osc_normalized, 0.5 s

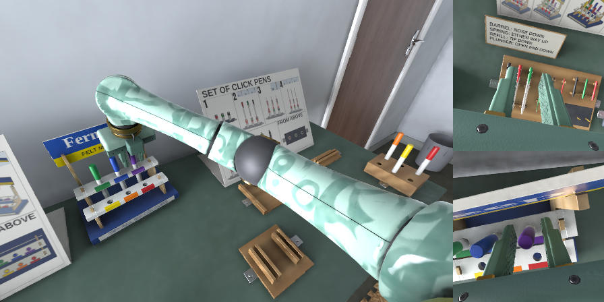R 700 -79 132, 34 5 -94, 14 -99 0, 30. L 416 443 242, 42 0 -91, 0 -100 0, 26. Base. Head -33 37. Camera 200 -48 482, 67 -44 -60, -55 -84 0

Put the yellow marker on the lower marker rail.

[-0.022, 0.006, 0.094, 0.000, 0.000, 0.000, 0.46, 0.000, 0.000, 0.000, 0.000, 0.000, 0.000, 0.52, 0.000, 0.000, 0.000, 0.000, 0.000]
